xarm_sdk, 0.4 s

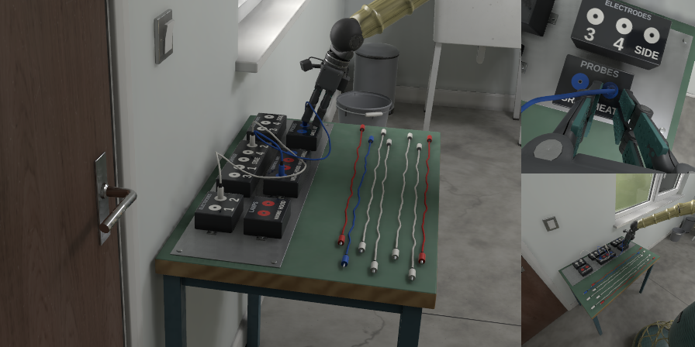R 813 -473 73, 32 -3 -95, -14 -99 -2, 28. Camera 845 1581 802, 5 -91 -40, -100 -6 2
arm.set_servo_cartesian([813.1, -473.4, 72.5, -178.9, -18.7, -8.4])
arm.set_gripper_position(210)

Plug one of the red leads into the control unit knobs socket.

arm.set_servo_cartesian([809.3, -472.4, 86.1, -179.0, -18.8, -8.4])
